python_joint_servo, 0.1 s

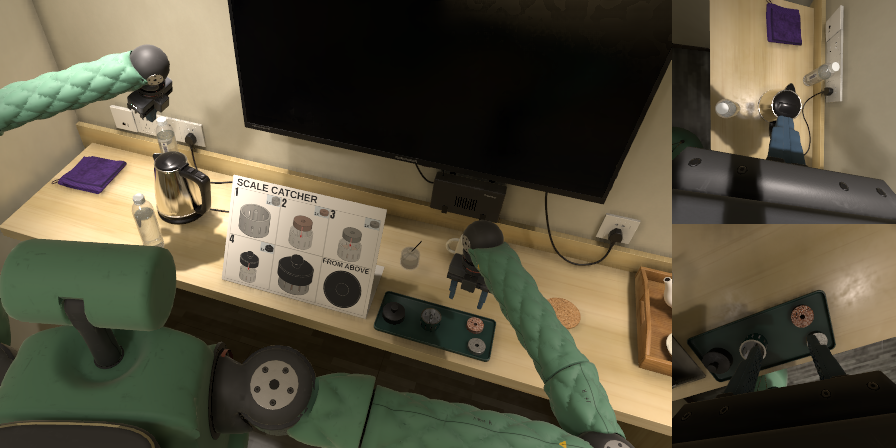R joints 110 105 -109 122 -94 93 -137, 463 -658 114, -1 0 -100, -42 -91 0, 60. L joints 111 36 -92 101 82 -102 124, 814 148 399, 36 28 -89, 85 -50 18, 0. Torso joints 553. Base. Camera -382 -350 1205, 71 1 -70, 2 -100 0
right.servo_j([1.921, 1.838, -1.905, 2.136, -1.643, 1.624, -2.393])
right.gripper.move(0.060)
left.servo_j([1.940, 0.629, -1.605, 1.768, 1.426, -1.787, 2.156])
left.gripper.move(0.000)
torso.move(0.553)
base.move(0.000, 0.000, 0.000)

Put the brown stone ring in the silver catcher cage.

right.servo_j([1.880, 1.865, -1.921, 2.093, -1.680, 1.570, -2.529])
